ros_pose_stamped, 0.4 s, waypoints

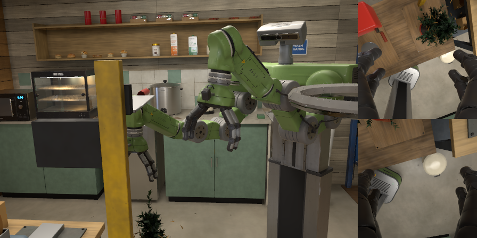R 676 -202 1103, 7 4 -100, 51 -86 0, 126, tips 18 -74 147, 18 74 147, -18 74 147, -18 -74 147. L 671 194 1320, 17 -5 -98, 38 -92 11, 110, tips 18 63 147, 18 -63 147, -18 -63 147, -18 63 147. Camera 1239 780 1555, -61 -77 -21, -78 63 -3
right_pose: {position: {x: 0.6760, y: -0.2018, z: 1.1027}, orientation: {x: -0.963, y: -0.266, z: -0.038, w: 0.010}}
right_gripper: {position: 0.1261}
right_thumb: {thumb_x: 0.0184, thumb_y: -0.0738, thumb_z: 0.1467}
right_index: {index_x: 0.0184, index_y: 0.0736, index_z: 0.1467}
right_middle: {middle_x: -0.0184, middle_y: 0.0736, middle_z: 0.1467}
right_ring: {ring_x: -0.0184, ring_y: -0.0736, ring_z: 0.1467}
left_pose: {position: {x: 0.6712, y: 0.1944, z: 1.3197}, orientation: {x: 0.976, y: 0.199, z: 0.081, w: 0.040}}
left_gripper: {position: 0.1095}
left_thumb: {thumb_x: 0.0184, thumb_y: 0.0629, thumb_z: 0.1468}
left_index: {index_x: 0.0184, index_y: -0.0627, index_z: 0.1469}
left_middle: {middle_x: -0.0184, middle_y: -0.0627, middle_z: 0.1469}
left_ring: {ring_x: -0.0184, ring_y: 0.0629, ring_z: 0.1469}

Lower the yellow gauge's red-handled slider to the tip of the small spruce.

right_pose: {position: {x: 0.6749, y: -0.2020, z: 1.1033}, orientation: {x: -0.963, y: -0.266, z: -0.039, w: 0.010}}
left_pose: {position: {x: 0.6549, y: 0.1418, z: 1.3973}, orientation: {x: 0.933, y: 0.280, z: 0.204, w: 0.102}}
left_gripper: {position: 0.0920}
left_thumb: {thumb_x: 0.0184, thumb_y: 0.0534, thumb_z: 0.1470}
left_index: {index_x: 0.0184, index_y: -0.0529, index_z: 0.1469}
left_middle: {middle_x: -0.0184, middle_y: -0.0529, middle_z: 0.1469}
left_ring: {ring_x: -0.0184, ring_y: 0.0531, ring_z: 0.1469}
